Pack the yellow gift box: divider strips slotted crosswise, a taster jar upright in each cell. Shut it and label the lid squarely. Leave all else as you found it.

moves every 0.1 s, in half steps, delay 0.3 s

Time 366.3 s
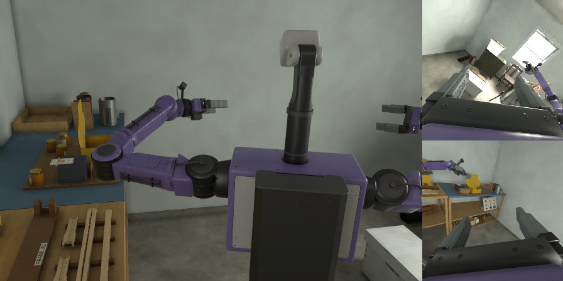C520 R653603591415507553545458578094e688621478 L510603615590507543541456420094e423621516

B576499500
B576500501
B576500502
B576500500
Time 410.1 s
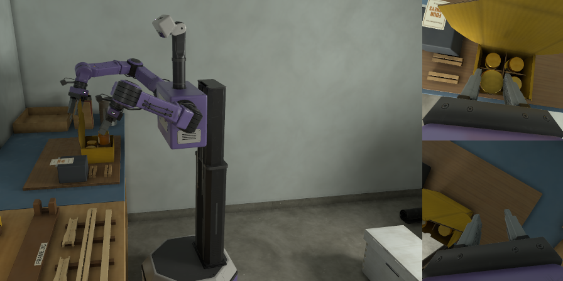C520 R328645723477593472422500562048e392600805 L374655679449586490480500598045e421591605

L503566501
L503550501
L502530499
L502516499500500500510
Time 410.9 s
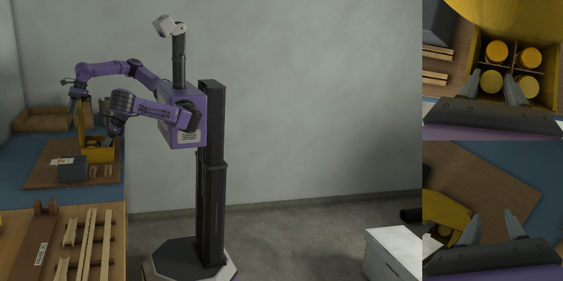C520 R328645723477593472422500562048e392600805 L374673680449586489479500598055e416599607

hold
L500468500
L500440500
L498424497500502500500
L497430486500506500500
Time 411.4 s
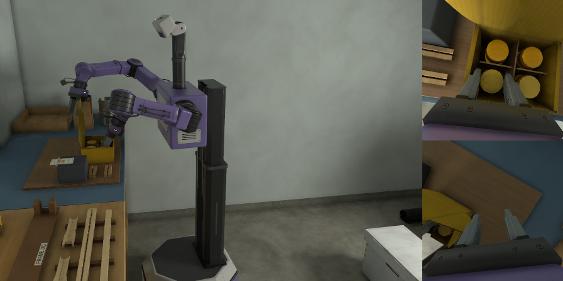C520 R328645723477593472422500562048e392600805 L374674680450586489479500598048e416599607

L489442460500518500500
L478452429501532502500
R499500498 L469460393501544502500
L462462368502552503500
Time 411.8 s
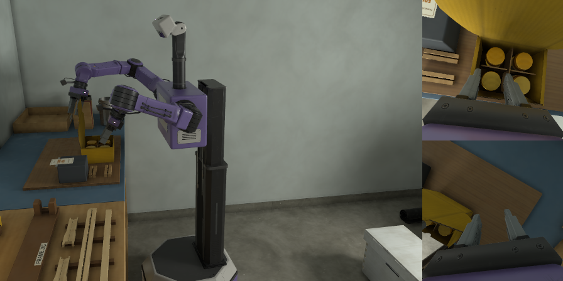C520 R328645723477593472422500562048e392600805 L374663679449586490481500598048e419595605

L458464352500556504500
L455466351500556504500
L448466364501550506500
L443466383501544506500
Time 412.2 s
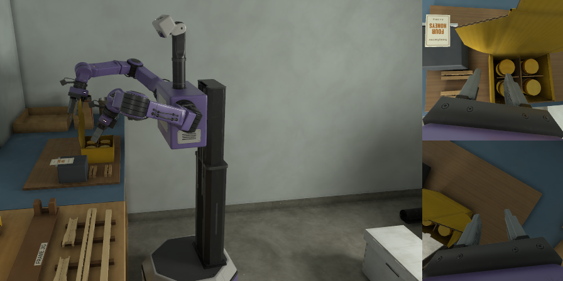C520 R328645723477593472422500562048e392600805 L369657663448585503504499600048e431596589

L428466414502536508500
L418466445500532509500
L419468479500530509500
L429472504500526509500
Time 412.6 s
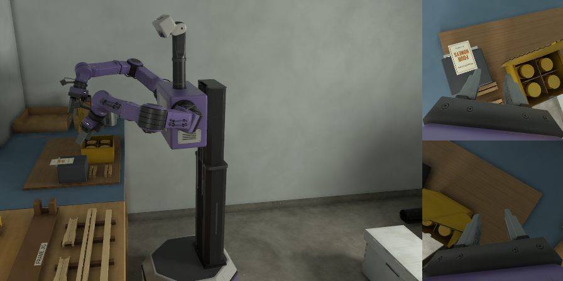C520 R328645723477593472422500562048e392600805 L361652643448584517530498595048e448604575

L451482511501518506500
hold
hold
hold
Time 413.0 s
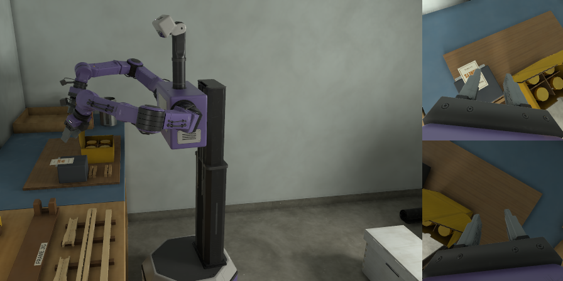C520 R328645723477593472422500562048e392600805 L349647639448582526544499590048e446605575

hold
hold
R509498492500498500500 L505500513
R520498486 L511498524
R530498483 L521498529
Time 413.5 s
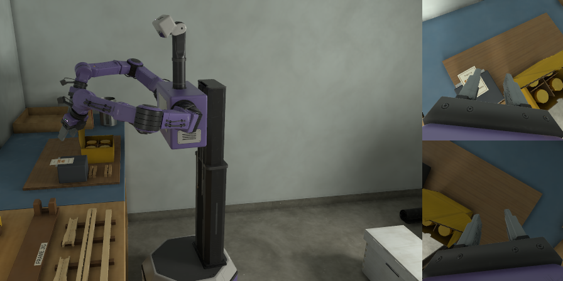C520 R328645723477593472422500562048e392600805 L347646639448581528547500588048e444605576

R536498487502498499500 L527498528
R543498492 L535498526
R550498495 L542500525
R557500491499500498503 L548500532500502500503
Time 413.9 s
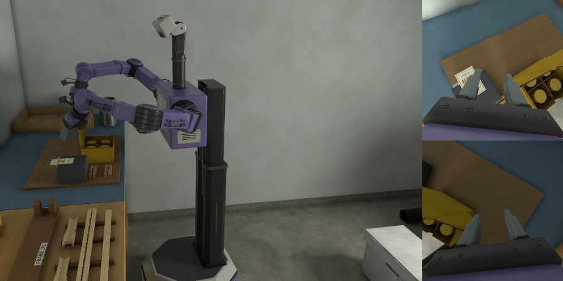C520 R330645722478593472421500562048e392599805 L348646642448581528547500588048e444605576

R562498483497500499503 L550498543500502500503
R558498476 L544498549
R551500476 L536498548
R538500474 L526498550
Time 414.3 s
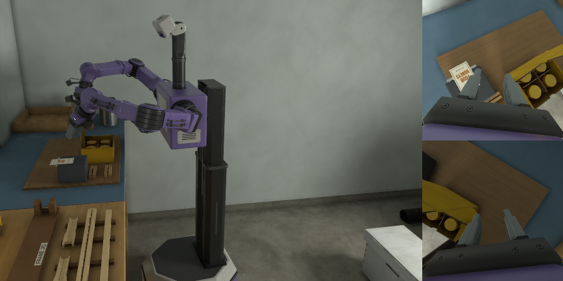C520 R336645721478594473421499561047e394600807 L353646645448581527547500588047e446604575

R529500474 L518500547
R523500476 L512502541
R522504478 L512504537
R532508487 L521512534
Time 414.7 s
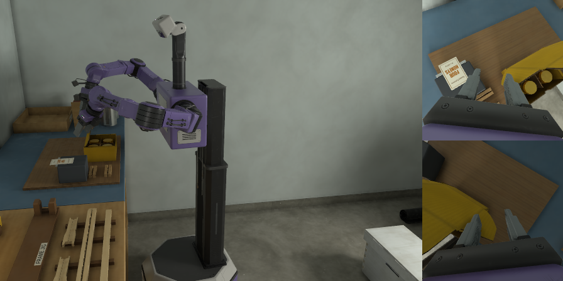C520 R345645717478593472421500561050e395599808 L360646653448581528547500588050e446602576

R542516497 L533520534
R553530504 L548534528
R560540509 L557546523
R562552513 L561558518
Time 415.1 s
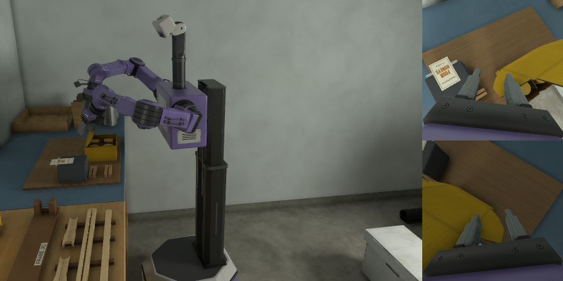C520 R349645713478593471421500561050e394598806 L362646658448581528547500588050e443601578

R559558515 L557566516
R550560511 L549568514
R539554508 L537562509
R525538504 L525546504
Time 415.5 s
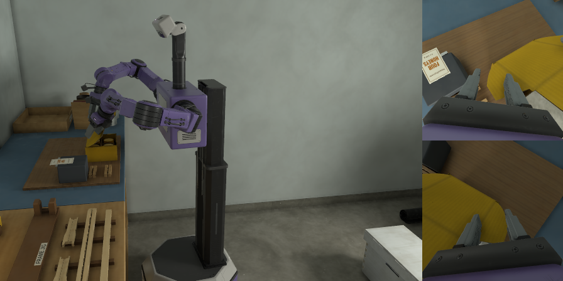C520 R357651714478593472421500561050e396601810 L369652662448581528547500588050e444602577

R513522502
hold
hold
hold
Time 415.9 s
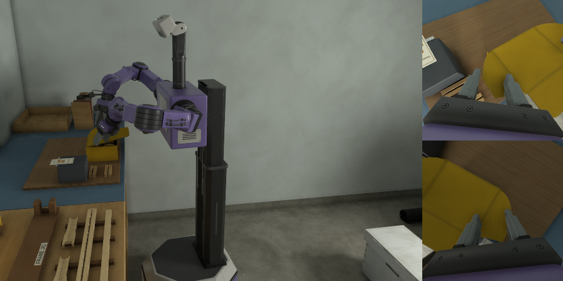C520 R364659716478593471421500561050e398605813 L376661664448581528547500588050e445605576

hold
R478478498500494500500 L496480489497502499500
R454458496496484500500 L493456479495504503497
R425444494491468500500 L488440466488510507500
